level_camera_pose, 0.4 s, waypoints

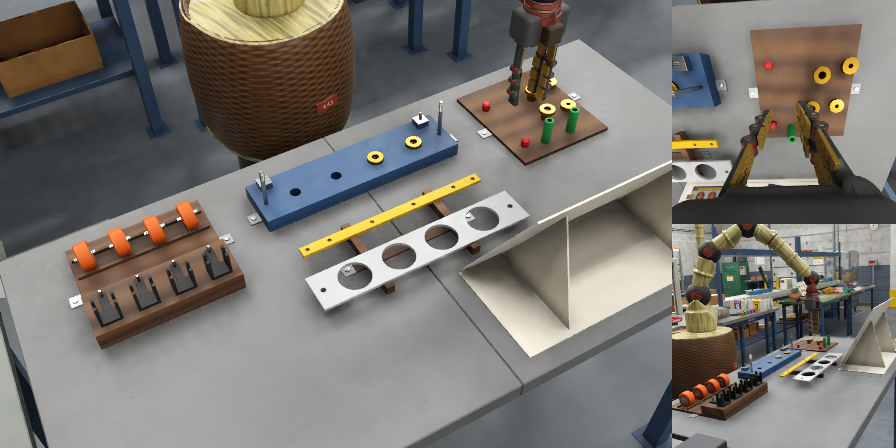R 314 896 1154, -2 100 0, 88 1 47, 41. Camera 992, -4 73 68, 100 5 0
R579724538498600500588501547041

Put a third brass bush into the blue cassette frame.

R591729543499600500588501547041
